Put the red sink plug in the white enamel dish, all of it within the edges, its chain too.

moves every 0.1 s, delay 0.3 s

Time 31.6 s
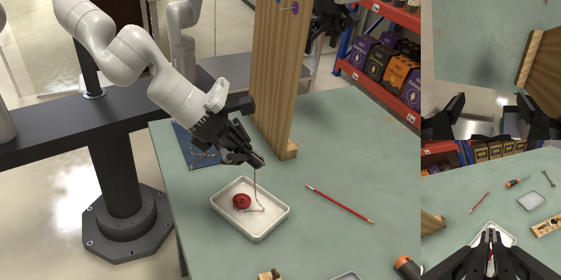C539 R520619377573568488483501401002e403540431 L574601474500600500412500453085e500510500

R503529497501501505500
R502525497501501504500
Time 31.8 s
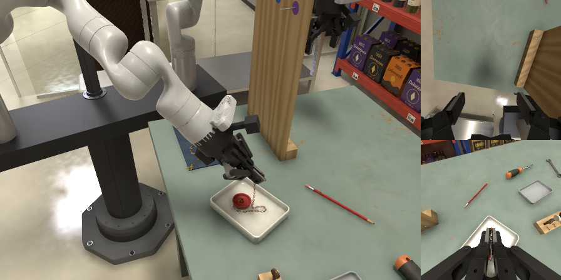C539 R521629375568572488482501402002e408546431 L574601474500600500412500453085e500510500

R502519499500501503500
R501515499
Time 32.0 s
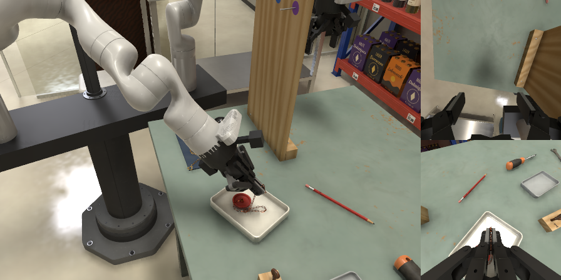C539 R522637375565575488481500402002e411552431 L574601474500600500412500453085e500510500

R501509499500501501500
R500506499
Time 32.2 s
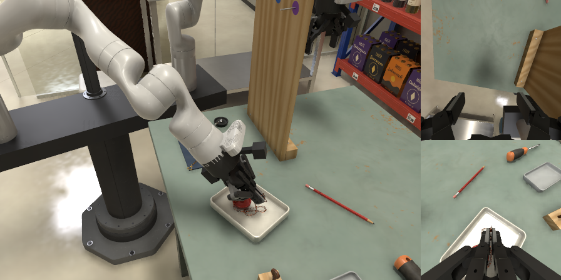C539 R523643374563577488480501402002e413557430 L574601474500600500412500453085e500510500

R500503500500500501500
R500501500
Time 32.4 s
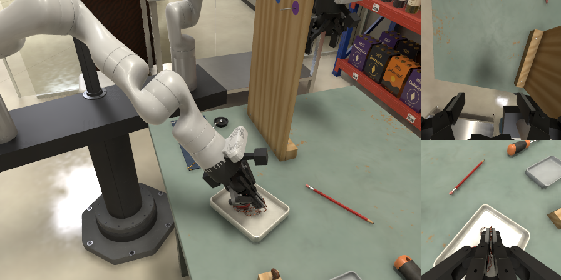C539 R523646374561578487480500402002e415559430 L574601474500600500412500453085e500510500

hold
hold
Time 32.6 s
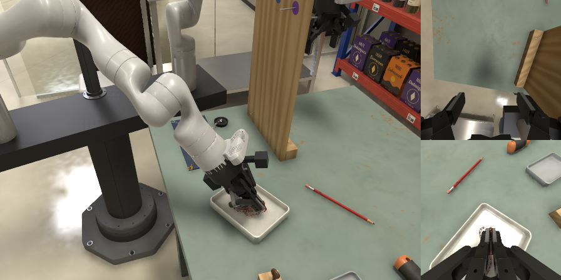C539 R523648374561578487479500402002e415561430 L574601474500600500412500453085e500510500

hold
hold
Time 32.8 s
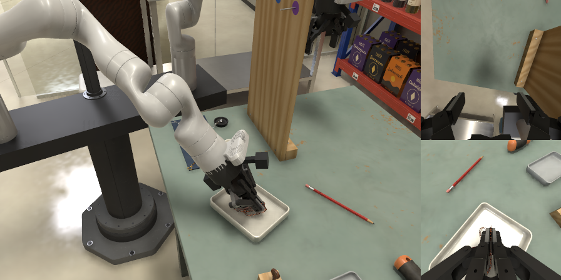C539 R523648374560579487479500402002e415561430 L574601474500600500412500453085e500510500

hold
R500500500500500500540
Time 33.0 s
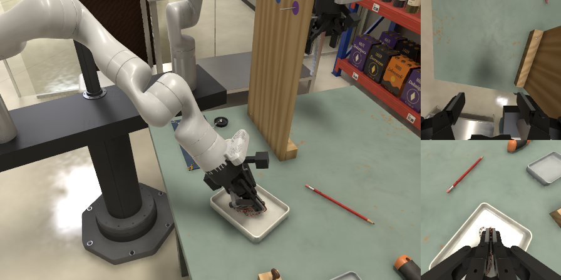C539 R523648374560579487479500402002e415561430 L574601474500600500412500453085e501510500

hold
hold
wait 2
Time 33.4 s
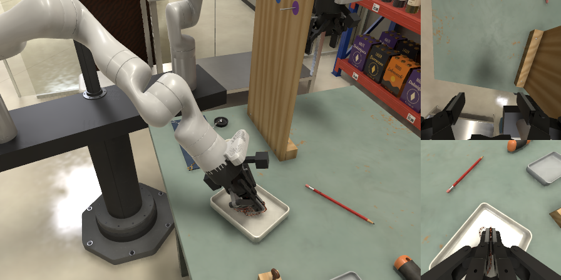C539 R523648374560579487479500402002e415561430 L574601474500600500412500453085e501510500

hold
hold
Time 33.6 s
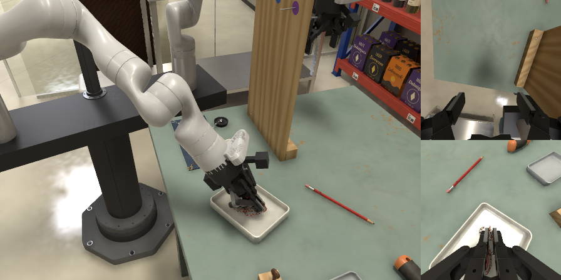C539 R523648374560579487479500402012e415561430 L574601474500600500412500453085e501510500

hold
R499496500
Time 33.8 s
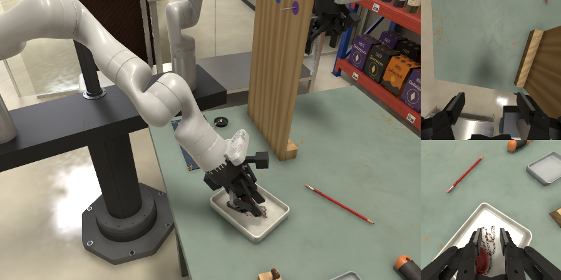C539 R523648374560579487479500402039e415561430 L574601474500600500412500453085e500510500

R496487501
R493475501
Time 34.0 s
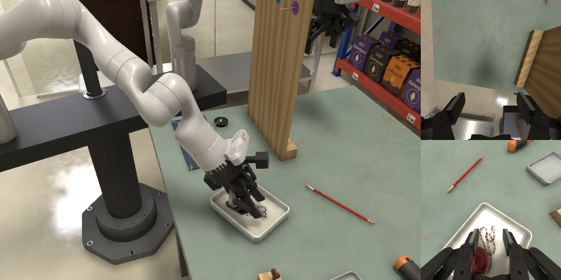C539 R523648374560579487479500402042e415561430 L574601474500600500412500453085e500510500

R490464502
R487460503e489473510
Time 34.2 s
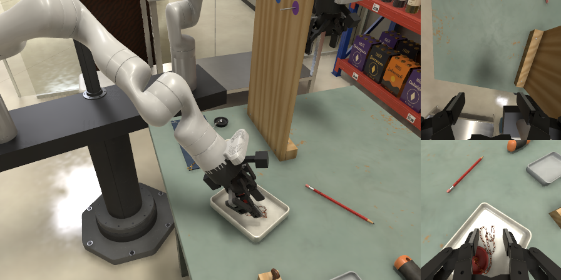C539 R523647374560579487479500402043e415561430 L574601474500600500412500453085e500510500

R486459503e488473510
R488462503e488477508
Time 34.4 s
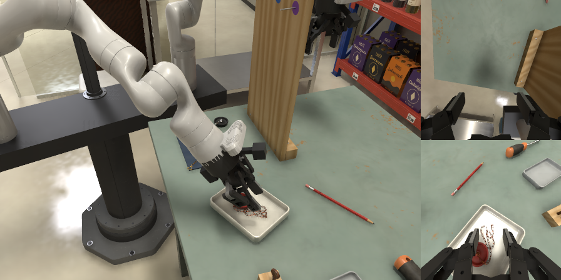C539 R521640374560579487479500402043e414556431 L574601474500600500412500453085e501510500

R491469502
R494479502
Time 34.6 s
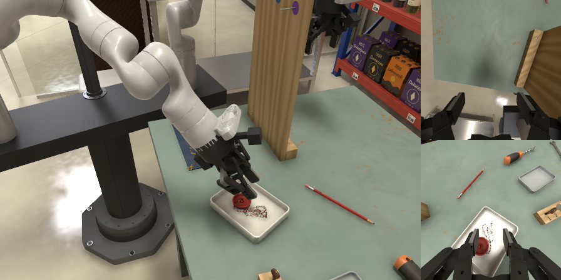C539 R518631375561579487479500402043e411550433 L574601474500600500412500453085e501510500

R497491501
hold
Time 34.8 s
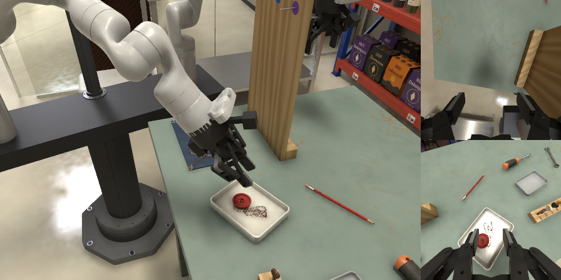C539 R515622375561578487479500402042e408544435 L574601474500600500412500453085e501510500

hold
hold
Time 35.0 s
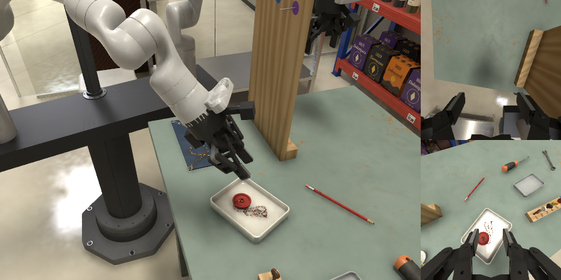C539 R514619376560579487479500402042e407542436 L574601474500600500412500453085e501510500

hold
hold
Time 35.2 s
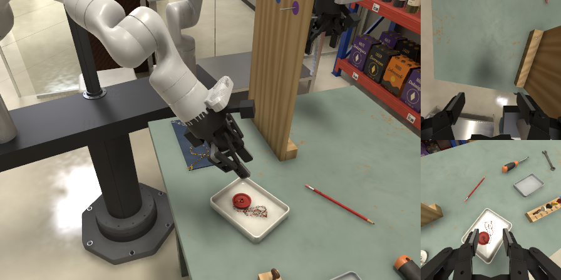C539 R514618376560579487479500402042e406541436 L574601474500600500412500453085e501510500

hold
hold
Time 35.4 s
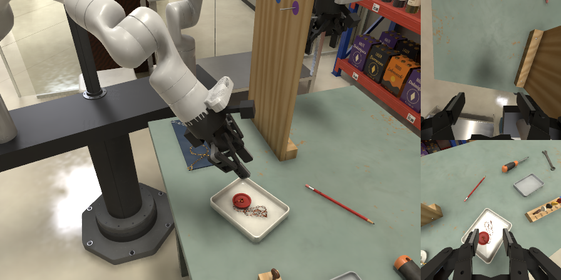C539 R514619376560579487479500402042e406542436 L574601474500600500412500453085e501510500

hold
hold
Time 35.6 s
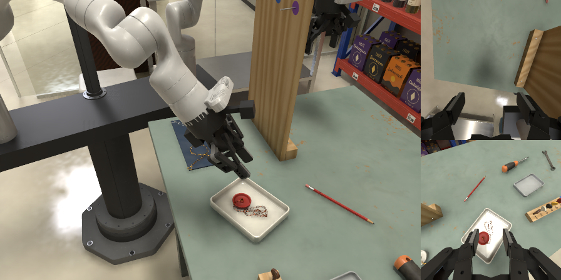C539 R514619376560579487479500402042e406542436 L574601474500600500412500453085e500510500

hold
hold
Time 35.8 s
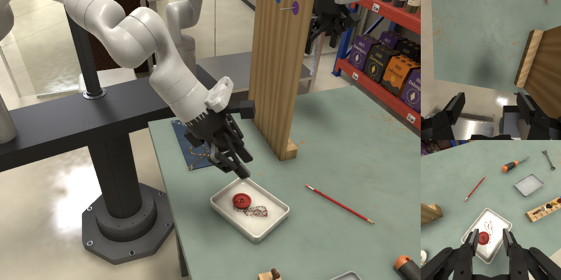C539 R514619376560579487479500402042e406542436 L574601474500600500412500453085e500510500

hold
hold
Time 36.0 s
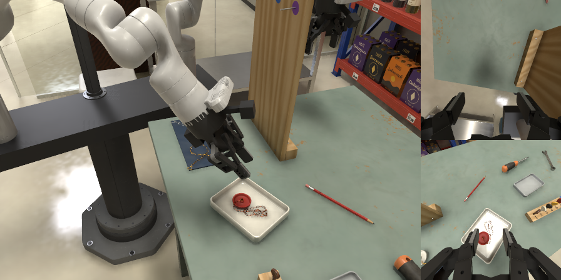C539 R514619376560579487479500402042e406542436 L574601474500600500412500453085e500510500

hold
hold
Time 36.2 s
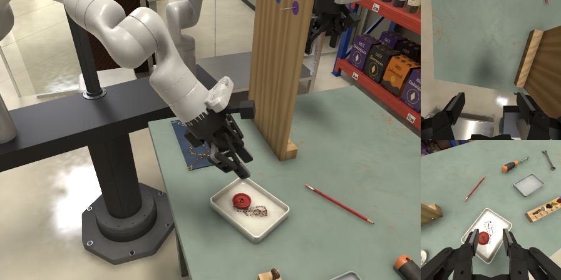C539 R514619376560579487479500402042e406542436 L574601474500600500412500453085e500510500

hold
hold
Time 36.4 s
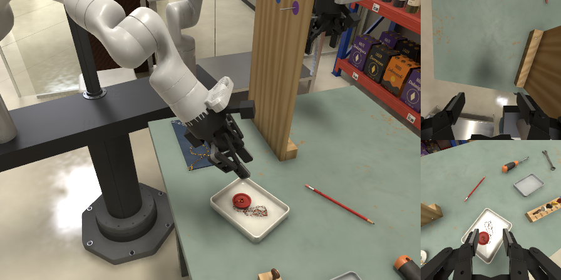C539 R514619376560579487479500402042e406542436 L574601474500600500412500453085e500510500

hold
hold
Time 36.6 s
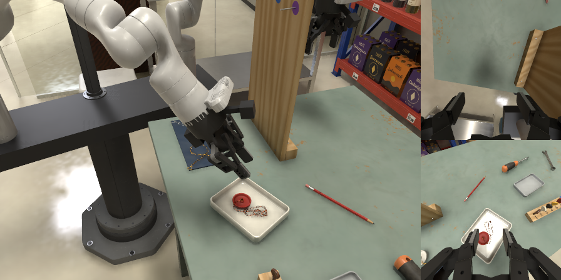C539 R514619376560579487479500402042e406542436 L574601474500600500412500453085e500510500

hold
hold
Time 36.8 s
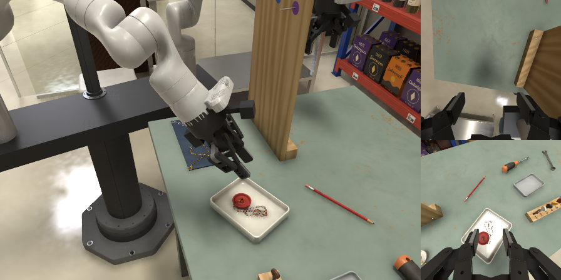C539 R514619376560579487479500402042e406542436 L574601474500600500412500453085e500510500

done
